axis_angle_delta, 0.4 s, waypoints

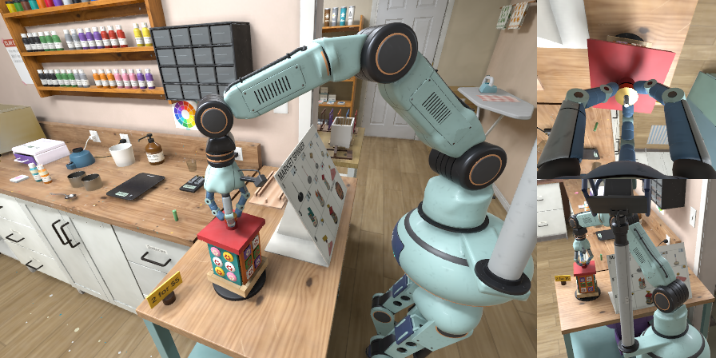R 523 293 220, 0 0 -100, 49 87 0, 26, tips 0 -21 147, 20 9 146, -17 12 146. Base. Camera 239 721 603, 33 -81 -49, -93 -35 -5

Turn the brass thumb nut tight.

position: -0.1 0.1 0.0; rotation: 0.00 0.01 1.00 6.2; gripper: 1.1; thumb: 0.0 1.2 -0.5; index: -1.6 -0.4 -0.7; middle: 1.0 -1.3 -0.6
base: 0.0 0.0 0.0
